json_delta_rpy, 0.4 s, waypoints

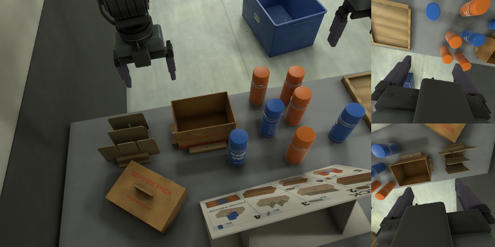R 592 -196 333, 0 0 -100, 0 -100 0, 94. L 565 303 319, 0 0 -100, 0 -100 0, 94. Base. Camera 1050 -126 819, -54 -1 -84, 14 98 -10

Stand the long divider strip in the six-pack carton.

{"right": {"position": {"x": 8.3, "y": -21.4, "z": -22.5}, "rotation": {"roll": -1.1, "pitch": -6.4, "yaw": 7.3}, "grip": 0.57}, "left": {"position": {"x": 2.6, "y": -37.0, "z": -19.6}, "rotation": {"roll": 1.0, "pitch": -6.8, "yaw": -7.2}, "grip": 0.57}}
